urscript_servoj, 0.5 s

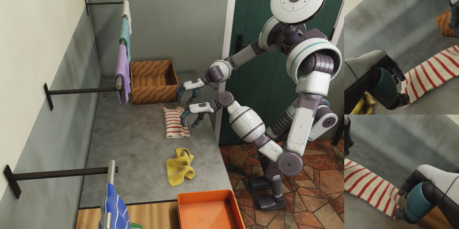R joints 54 38 -48 130 -2 -83 58, 657 -94 874, 35 0 -94, 94 0 35, 36, tips 22 30 153, 30 86 155, 6 86 155. L joints 43 33 -36 130 -6 -78 48, 658 122 869, 39 1 -92, -92 -1 -39, 37, tips 21 -29 153, 30 -87 155, 6 -87 154. Torso joints 438. Base. Camera 867 1406 1913, -7 -79 -60, -100 9 -1
servoj([0.9433, 0.6602, -0.8379, 2.2670, -0.0321, -1.4436, 1.0204]) # right
rq_move(177) # right
set_thumb([0.022, 0.030, 0.153]) # right
set_index([0.030, 0.086, 0.155]) # right
set_middle([0.006, 0.086, 0.155]) # right
servoj([0.7495, 0.5807, -0.6203, 2.2765, -0.0965, -1.3629, 0.8379]) # left
rq_move(176) # left
set_thumb([0.021, -0.029, 0.153]) # left
set_index([0.030, -0.087, 0.155]) # left
set_middle([0.006, -0.087, 0.154]) # left
set_torso([0.438])
set_base([0.000, 0.000, 0.0000])

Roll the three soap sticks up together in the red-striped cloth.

servoj([1.0660, 0.6594, -0.7674, 2.2883, 0.1460, -1.5509, 0.9608]) # right
set_thumb([0.021, 0.030, 0.153]) # right
set_index([0.030, 0.087, 0.155]) # right
set_middle([0.006, 0.086, 0.154]) # right
servoj([0.7797, 0.5368, -0.6502, 2.2983, -0.1436, -1.4083, 0.8331]) # left
rq_move(175) # left
set_thumb([0.021, -0.030, 0.153]) # left
set_base([0.000, 0.000, -0.0004])
